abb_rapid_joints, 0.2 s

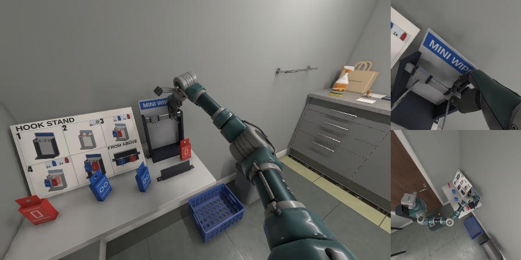R joints 87 30 -54 60 -127 74 -161, 771 -202 226, 17 1 -99, 98 5 17, 7, tips 15 41 123, 24 63 125, 7 63 124, -10 43 56, -22 41 51. Torso joints 583. Base. Head -24 30. Camera 137 -41 509, 79 -35 -51, -41 -91 0
MoveAbsJ [87.3,29.8,-54.2,59.8,-127.0,73.7,-161.0], vmax, fine, tool0;
g_MoveTo 7.1;
Set_thumb [14.7,40.6,123.3];
Set_index [24.0,62.5,124.5];
Set_middle [6.9,62.8,124.5];
Set_ring [-9.8,43.1,56.2];
Set_little [-21.7,41.5,50.8];
Set_torso [582.6];
Set_base [0.0,0.0,0.0];
Set_head [-24.0,30.1];

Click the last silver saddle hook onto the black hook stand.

MoveAbsJ [87.5,29.8,-54.1,60.1,-127.1,73.6,-160.9], vmax, fine, tool0;
g_MoveTo 0.0;
Set_thumb [17.7,60.7,114.8];
Set_index [22.6,54.5,122.1];
Set_middle [5.8,55.4,121.6];
Set_ring [-10.0,42.9,56.0];
Set_little [-21.3,41.5,50.7];
Set_base [0.2,-0.1,0.0];
Set_head [-24.0,30.2];
